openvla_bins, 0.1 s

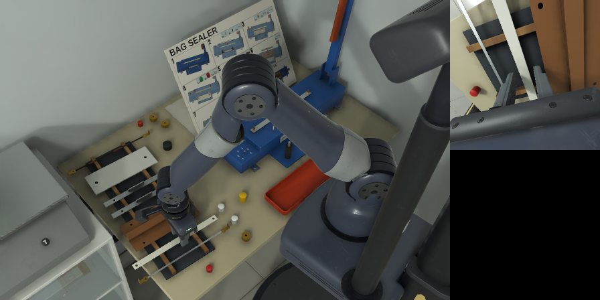R -117 222 1320, 1 64 77, -58 -62 53, 32. Base. Camera 1185, 0 -65 -76

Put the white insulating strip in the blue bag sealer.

128 129 129 128 128 128 73 128 128 128
